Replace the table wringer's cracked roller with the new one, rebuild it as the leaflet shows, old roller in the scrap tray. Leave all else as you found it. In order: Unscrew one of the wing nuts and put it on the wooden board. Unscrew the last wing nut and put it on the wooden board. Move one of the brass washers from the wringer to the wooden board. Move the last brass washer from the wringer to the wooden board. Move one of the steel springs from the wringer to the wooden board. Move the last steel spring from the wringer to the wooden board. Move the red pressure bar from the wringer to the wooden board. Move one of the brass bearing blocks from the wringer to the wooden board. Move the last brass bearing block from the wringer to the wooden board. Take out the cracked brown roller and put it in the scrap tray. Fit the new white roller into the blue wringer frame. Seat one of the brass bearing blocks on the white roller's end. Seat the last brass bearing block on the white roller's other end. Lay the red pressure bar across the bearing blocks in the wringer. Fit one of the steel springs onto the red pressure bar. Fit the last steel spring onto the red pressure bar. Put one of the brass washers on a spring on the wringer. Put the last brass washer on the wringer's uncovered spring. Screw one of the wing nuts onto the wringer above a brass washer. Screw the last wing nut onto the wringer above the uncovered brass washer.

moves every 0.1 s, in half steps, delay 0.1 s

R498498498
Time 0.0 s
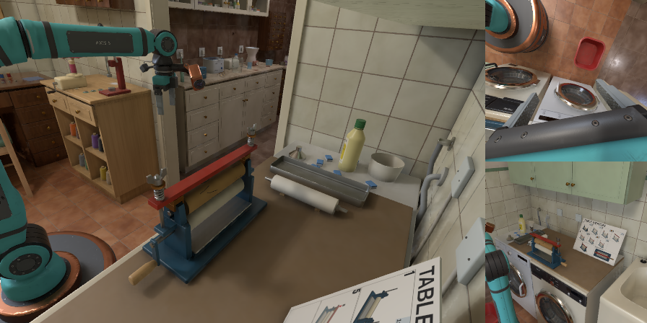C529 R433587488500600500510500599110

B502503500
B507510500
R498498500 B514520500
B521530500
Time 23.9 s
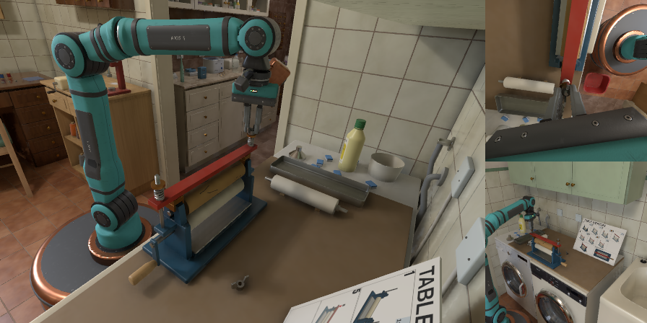C529 R512573412500600500401500516016

R498498500500398500537
R498498500500424500500
R498498500500456500500
hold
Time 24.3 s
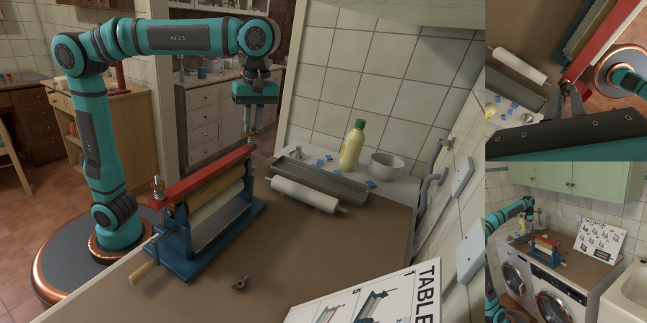C529 R512573412500600500405500467016

hold
hold
hold
hold
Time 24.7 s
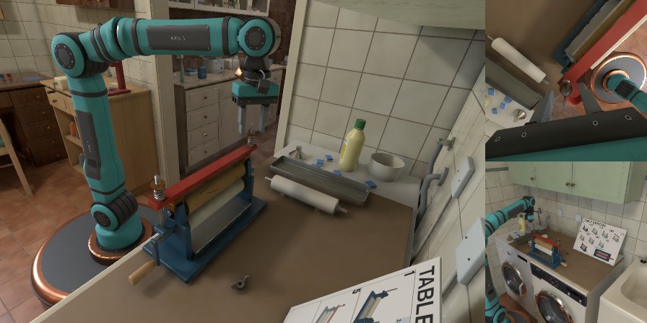C529 R512573412500600500407500463053

R495496505500502500500
R480494520500516500500
R462490536500532500500
R447490542500546500500
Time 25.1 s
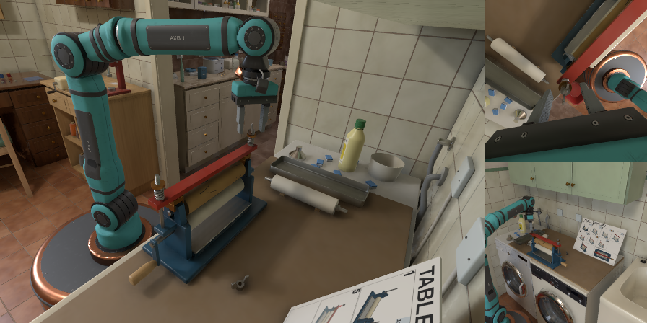C529 R510573414500600500405500469053

R443492538500552500500
R444496516500552500500
R449498492500552500500
R460498465500554500500
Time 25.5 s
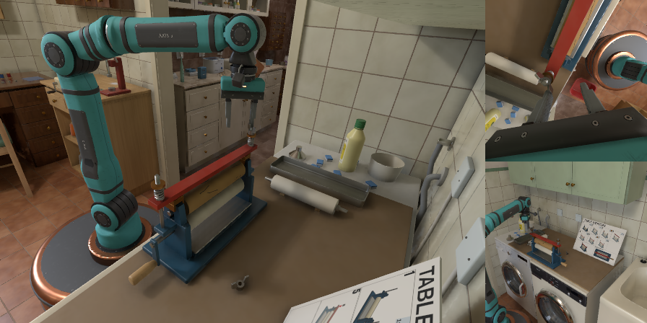C529 R502572417500600500400500497053

R478498445500554500500
R509498443500554500500
R534498454500554500500
R554498486500554500500
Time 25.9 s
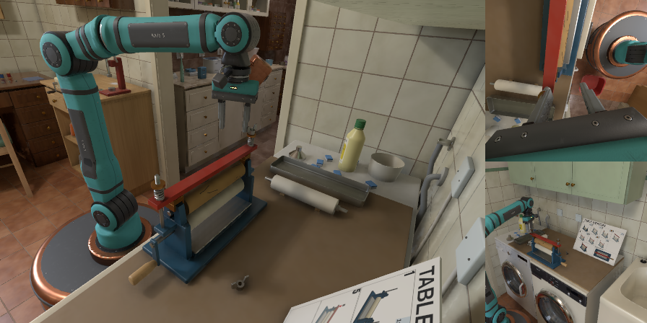C529 R501572410500600500404500526053

R564498520500552500500
R558498553498548500500
R542498575498542498500
R509498580500528498500
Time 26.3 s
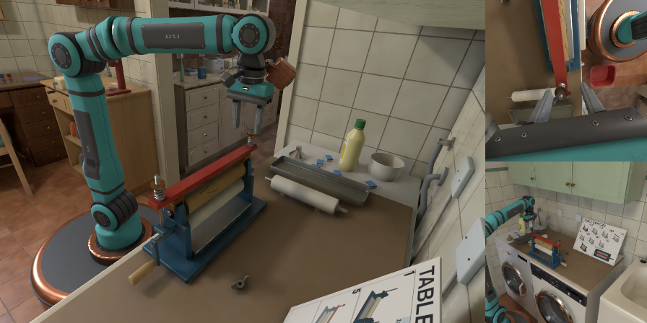C529 R510572414499600500414499552053

R474498567500516498500
R444496532
R430496498
R436496458
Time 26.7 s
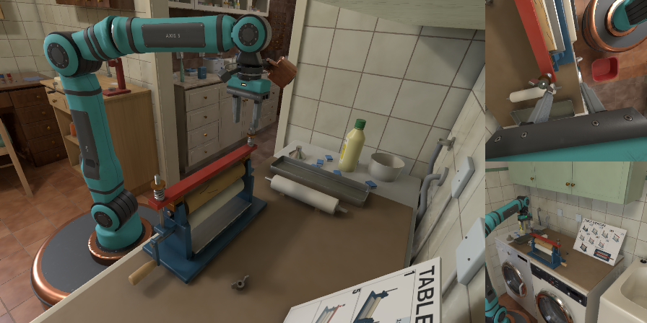C529 R505572422500600500418500558053

R457498435
R496498429
R531498443
R557498478
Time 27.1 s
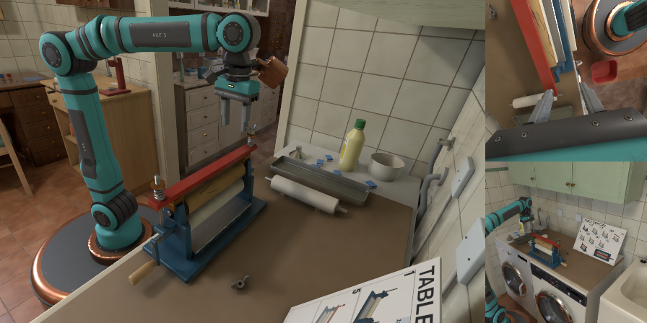C529 R502572412500600500418500557052

R565500516
R553498550
R528498572
R490496569
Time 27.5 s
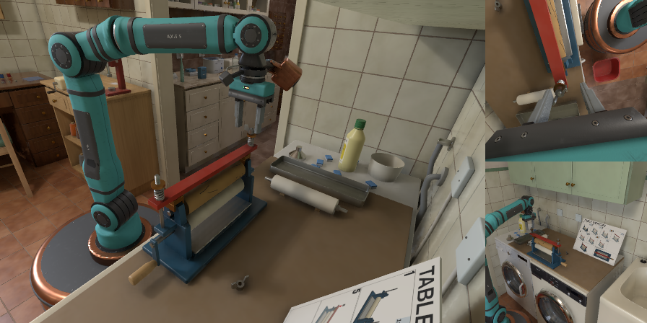C529 R511572417500600500418500558053

R456496549
R434496512
R428498476
R448498444
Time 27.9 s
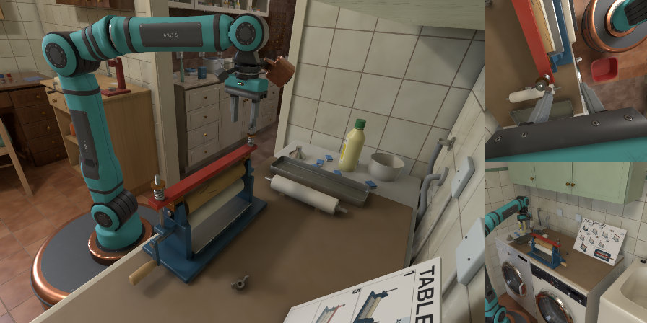C529 R504572421500600500418500557053

R476498429
R516498435
R547498459
R564500499
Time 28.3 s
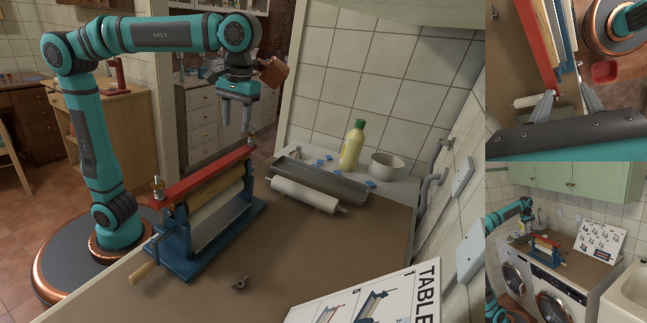C529 R503571412500600501418500557052

R562500535
R539498563
R509498576
R471496561
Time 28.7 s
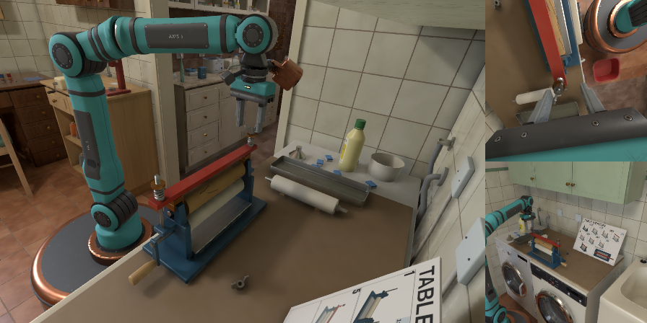C529 R511572418499600500418500558053

R442496531
R431496490
R435496456
R463498433
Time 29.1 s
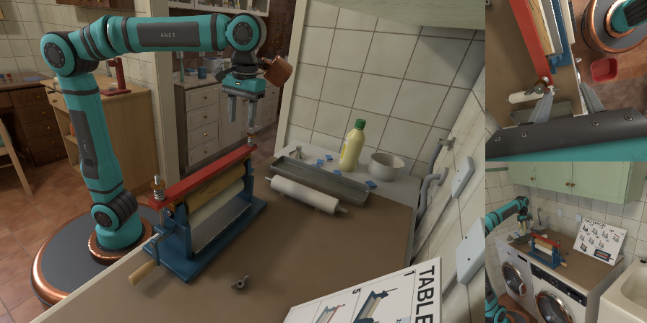C529 R502571420500600500418500557053

R496498429
R534498450
R561500479
R564500522
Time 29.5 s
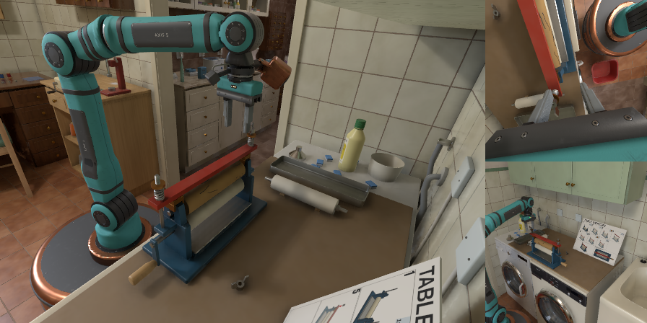C529 R505571411500600500418500557052

R554500553
R522498571
R490496571
R454496545
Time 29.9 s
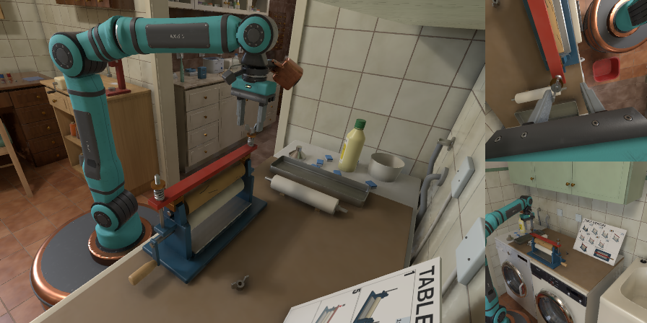C529 R510572419499600500418500558053

R432496512
R433496470
R451498440
R486498430
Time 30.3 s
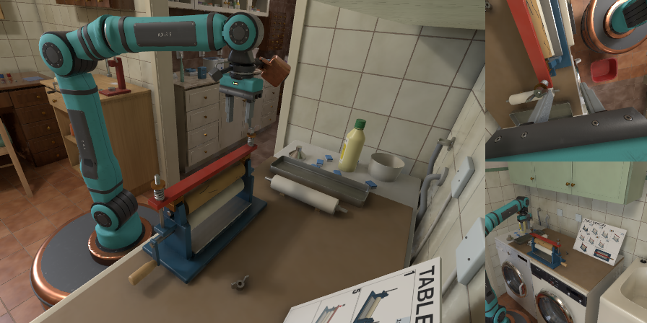C529 R501571418500600500418500557053

R519500438
R550498470
R564498503
R557496543
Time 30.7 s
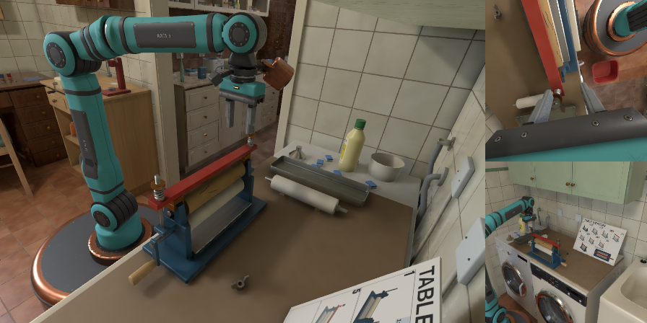C529 R506571411500600500418500558053

R541498561
R524498535
R513500491
R506500462
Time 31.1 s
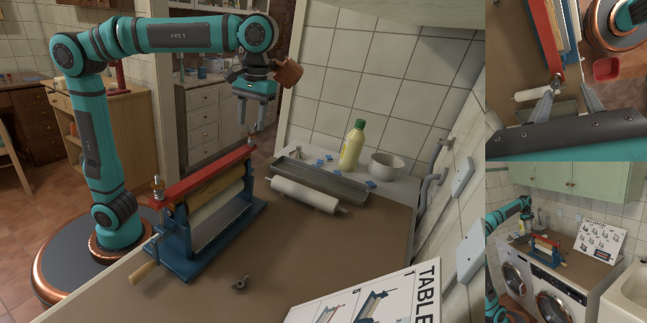C529 R512571417500600500418500557053

R498500462
R495498477
hold
hold
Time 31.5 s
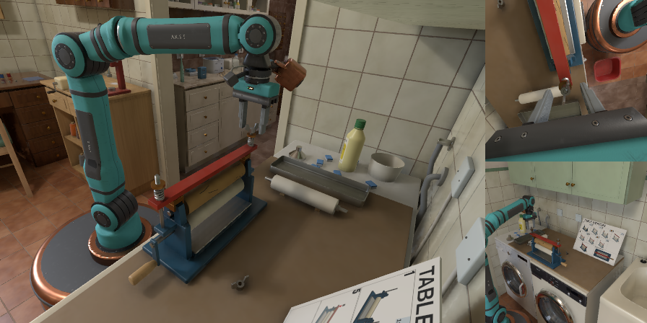C529 R512572412500600500418500557053

R498498500500500500460
R498498500500500500460
R498498502500500500460
hold
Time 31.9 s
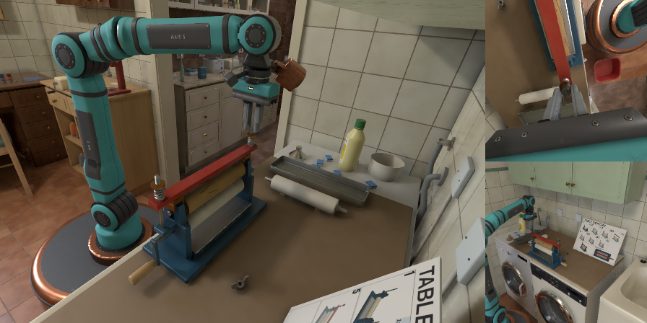C529 R512572412500600500418500557016

hold
R498494502
R498492502
R498490502
hold
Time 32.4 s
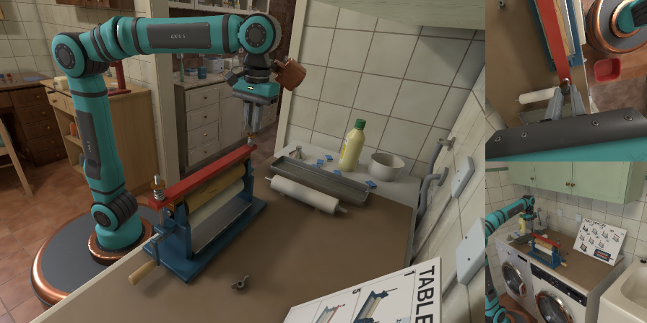C529 R512571412500600500418500557016

hold
hold
R498498500
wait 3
R496498500
hold
hold
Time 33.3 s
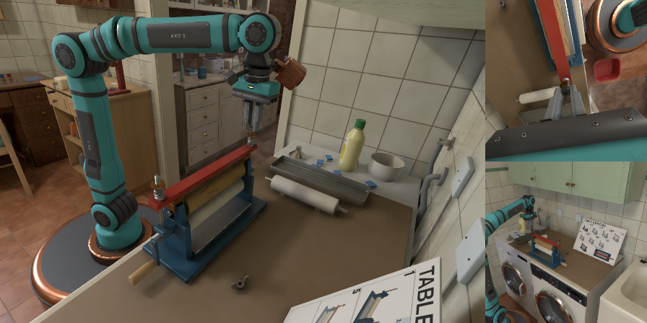C529 R512571412500600500418500557016

R498476500
R500456496
R515438476
R534438452
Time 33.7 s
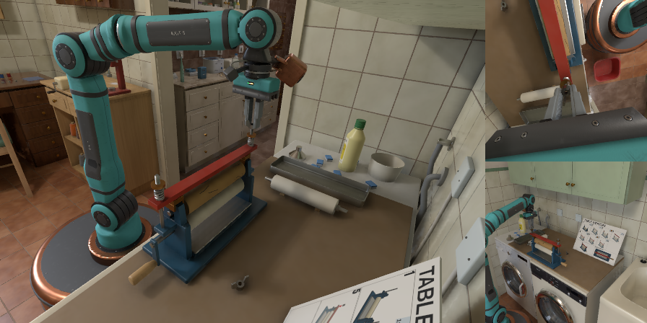C529 R512566411500600500418500557016

R559460422
R574490402
R577530396
R570566403
